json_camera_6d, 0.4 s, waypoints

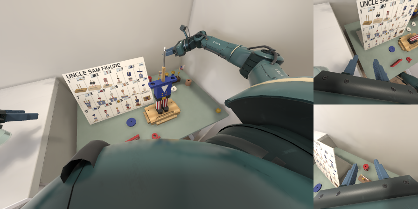R 62 -329 665, -79 2 61, 42 -72 56, 48. L -431 34 344, 11 7 99, 98 16 -12, 45. Base. Head -29 52. Camera 574, 0 -62 -78
{"right": {"position": [0.062, -0.329, 0.665], "rotation": [-0.449, -0.699, -0.557, 0.420, -0.715, 0.559], "gripper": 0.048}, "left": {"position": [-0.431, 0.034, 0.344], "rotation": [0.169, -0.984, 0.049, 0.979, 0.162, -0.123], "gripper": 0.045}, "base": [0.000, 0.000, 0.000], "head": [-0.500, 0.901]}

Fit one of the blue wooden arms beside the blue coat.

{"right": {"position": [0.117, -0.295, 0.739], "rotation": [-0.676, -0.717, -0.168, 0.564, -0.651, 0.508], "gripper": 0.048}, "left": {"position": [-0.431, 0.034, 0.344], "rotation": [0.169, -0.984, 0.049, 0.979, 0.162, -0.123], "gripper": 0.045}, "base": [0.000, 0.000, 0.000], "head": [-0.500, 0.901]}
